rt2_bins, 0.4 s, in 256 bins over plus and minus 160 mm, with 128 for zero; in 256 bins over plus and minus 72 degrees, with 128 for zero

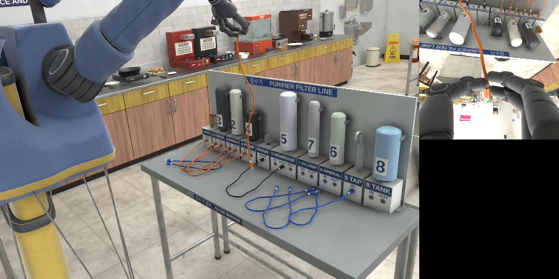R 805 -100 639, 64 10 -76, -14 99 1, 1, tips 0 -15 159, 15 5 161, -15 12 160. Camera -225 -1323 788, 52 77 -36, 81 -59 -8

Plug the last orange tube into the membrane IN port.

0 117 124 103 128 128 127 255 128 128 128 128 128 128 128 128 128
